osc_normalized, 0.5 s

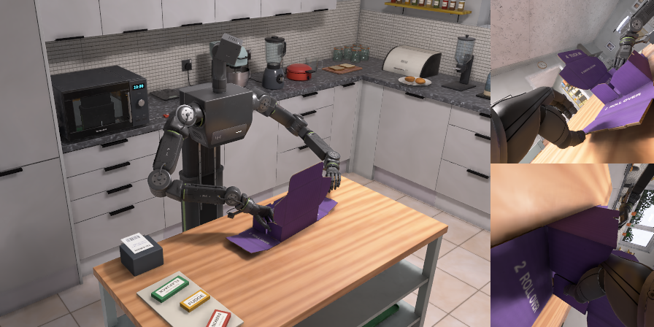R 541 -105 39, 83 -1 -56, -9 99 -14, 0, tips 12 33 104, 17 43 105, 2 41 104, -10 41 102, -24 39 92. L 485 295 66, 48 -50 -72, -50 51 -70, 30, tips 12 -18 104, 18 -61 105, 4 -61 105, -11 -61 102, -24 -62 92. Base. Camera 1777 -1238 1107, -71 57 -42, 62 78 1

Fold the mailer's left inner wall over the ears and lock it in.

[0.000, 0.000, 0.000, 0.000, 0.000, 0.000, 1.00, 0.000, 0.000, 0.000, 0.000, 0.000, 0.000, 0.000, 0.000, 0.000, 0.000, 0.000, 0.000, 0.000, 0.000, 0.000, 0.012, -0.070, -0.215, -0.044, -0.054, -0.007, 0.25, 0.000, 0.000, 0.000, 0.000, 0.000, 0.000, 0.000, 0.000, 0.000, 0.000, 0.000, 0.000, 0.000, 0.000, 0.000, 0.000, 0.000, 0.000]
